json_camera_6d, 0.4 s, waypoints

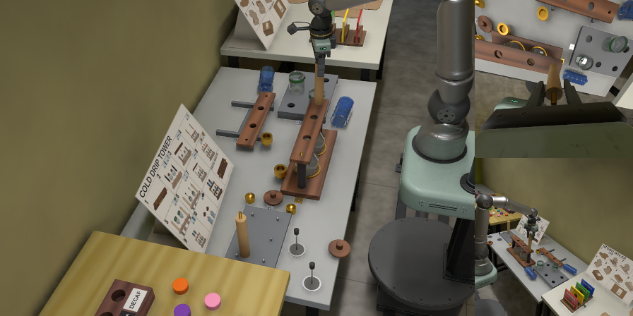R 262 -284 1656, 8 73 67, -2 -67 74, 39. Camera 1217, -8 -74 -67
{"arm": {"position": [0.262, -0.284, 1.656], "rotation": [-0.996, 0.073, 0.045, -0.017, -0.674, 0.738], "gripper": 0.039}}

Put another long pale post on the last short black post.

{"arm": {"position": [0.262, -0.284, 1.656], "rotation": [-0.667, 0.542, -0.511, -0.740, -0.407, 0.535], "gripper": 0.039}}
